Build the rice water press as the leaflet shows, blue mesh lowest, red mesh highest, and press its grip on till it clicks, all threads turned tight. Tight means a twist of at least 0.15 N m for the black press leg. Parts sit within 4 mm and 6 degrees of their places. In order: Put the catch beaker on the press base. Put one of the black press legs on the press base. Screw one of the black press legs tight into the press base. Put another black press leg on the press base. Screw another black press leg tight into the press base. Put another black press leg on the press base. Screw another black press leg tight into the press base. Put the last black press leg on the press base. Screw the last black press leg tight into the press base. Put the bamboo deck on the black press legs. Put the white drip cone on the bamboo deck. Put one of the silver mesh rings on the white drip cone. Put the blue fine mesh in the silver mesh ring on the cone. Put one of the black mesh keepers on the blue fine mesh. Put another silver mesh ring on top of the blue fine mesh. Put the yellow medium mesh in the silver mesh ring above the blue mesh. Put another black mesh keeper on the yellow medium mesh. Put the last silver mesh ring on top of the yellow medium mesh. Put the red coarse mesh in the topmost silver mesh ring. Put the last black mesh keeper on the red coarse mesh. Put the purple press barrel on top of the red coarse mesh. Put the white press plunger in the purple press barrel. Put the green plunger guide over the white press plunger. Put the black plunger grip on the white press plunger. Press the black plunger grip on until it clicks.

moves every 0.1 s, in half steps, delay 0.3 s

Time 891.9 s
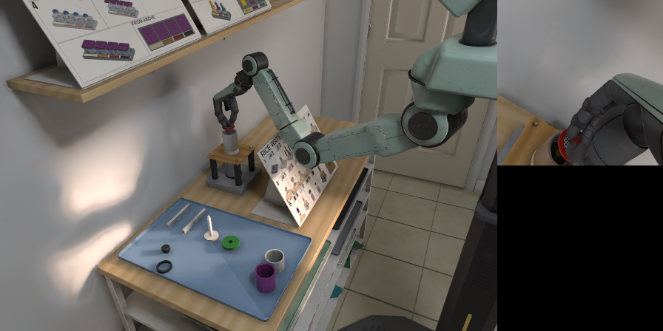C532 R473653570500600499416500555005t520542648i531564649m508567650r487550569e544655515

R500522494503500497500t499502500i500500501r500500501
R500524494
R500518497r500499502
R501514499i499498499
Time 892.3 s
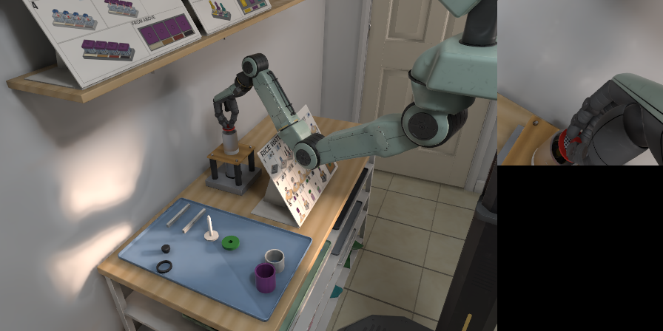C532 R473654570501600500416500555005t520542648i531564649m508567650r486551569e545656514

R501512501r500499502
R500512500
R500512500
hold
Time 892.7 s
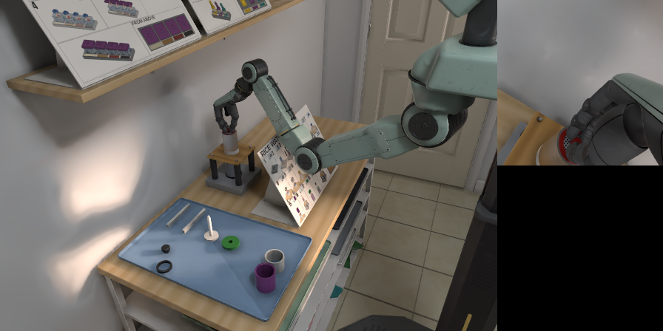C532 R473658569501600501416500555005t519541648i530564650m508567650r487550571e546659512

Rt500504499
R500502500i500499500
hold
Rt500503499
R500500500t500501500i500499500m500499500
